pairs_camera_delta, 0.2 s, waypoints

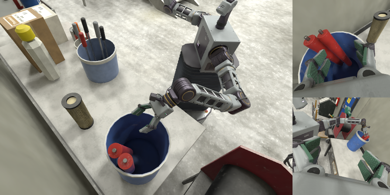R 186 -690 1007, 20 97 -15, -91 13 -39, 112. L -25 105 670, -76 59 29, -40 -76 51, 80. Camera 1043, 4 -57 -82

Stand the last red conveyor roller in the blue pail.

R: position x=-1 y=+1 z=+0 | L: position x=+49 y=-29 z=-6 rotation rx=+1.1 ry=+2.1 rz=-1.2 grip=+32
